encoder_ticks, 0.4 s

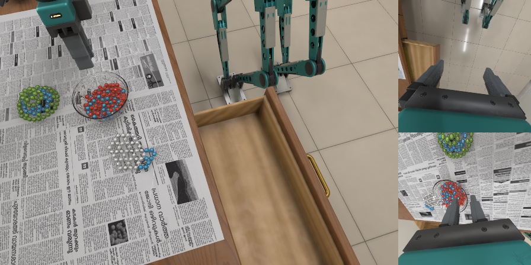R joints -14 73 38 73 74 -92 -116, 347 -669 838, 28 0 -96, -96 2 -28, 28. L joints 124 -2 -93 69 -56 98 -107, 402 -79 1053, 0 0 -100, 0 100 0, 94. Torso joints 74. Camera 753 -544 1253, -40 11 -91, 28 96 0
1884,2878,2483,2882,2890,1004,731,28,3462,2020,985,2835,1410,3158,829,94,74

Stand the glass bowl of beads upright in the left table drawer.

1894,2855,2424,2890,2884,1056,745,28,3462,2020,985,2835,1410,3158,829,94,74
